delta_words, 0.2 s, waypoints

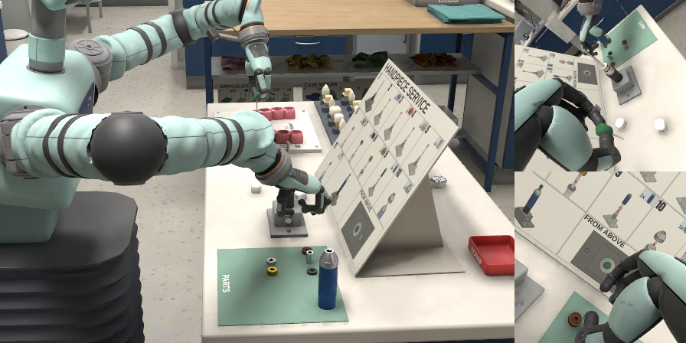R 78 570 1095, 0 98 21, 100 -2 6, 16, tips 14 19 90, 14 59 91, 5 37 62. L 2 458 1411, 0 100 0, -40 0 92, 4, tips 15 -27 90, 16 -48 92, 5 -38 54. Base. Camera 642, 0 40 91, 100 0 0

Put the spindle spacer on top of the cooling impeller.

R right 11 down 25 near 29 tipaway 0 close 2t500502500i500498500m500500499 L right 0 close 4t500497499i500504498m500500500 B500500500
